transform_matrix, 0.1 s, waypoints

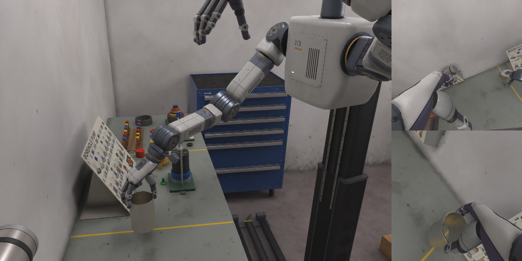R 695 -61 951, 0 0 -100, 99 13 0, 77, tips 15 3 126, 24 95 126, 6 95 125, -10 42 56, -22 42 51. L 532 192 1496, 0 0 -100, -100 0 0, 96, tips 15 12 123, 21 -106 124, 4 -106 125, -13 -107 122, -28 -104 102. Base. Camera 871 873 1589, -34 -86 -39, -93 37 -1
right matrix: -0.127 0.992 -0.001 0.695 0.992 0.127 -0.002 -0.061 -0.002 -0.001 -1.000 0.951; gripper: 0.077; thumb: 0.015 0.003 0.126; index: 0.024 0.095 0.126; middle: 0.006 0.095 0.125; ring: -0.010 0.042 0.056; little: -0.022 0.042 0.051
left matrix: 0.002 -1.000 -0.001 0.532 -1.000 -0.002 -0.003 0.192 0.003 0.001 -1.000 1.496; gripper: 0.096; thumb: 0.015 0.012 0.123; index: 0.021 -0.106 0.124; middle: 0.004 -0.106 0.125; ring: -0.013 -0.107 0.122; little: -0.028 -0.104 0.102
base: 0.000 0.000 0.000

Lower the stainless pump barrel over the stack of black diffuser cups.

right matrix: -0.170 0.985 0.000 0.646 0.985 0.170 -0.002 -0.119 -0.002 -0.001 -1.000 1.016; gripper: 0.062; thumb: 0.015 0.029 0.125; index: 0.023 0.082 0.127; middle: 0.006 0.082 0.125; ring: -0.010 0.044 0.055; little: -0.021 0.042 0.051
left matrix: 0.002 -1.000 0.000 0.530 -1.000 -0.002 -0.002 0.191 0.002 0.000 -1.000 1.497
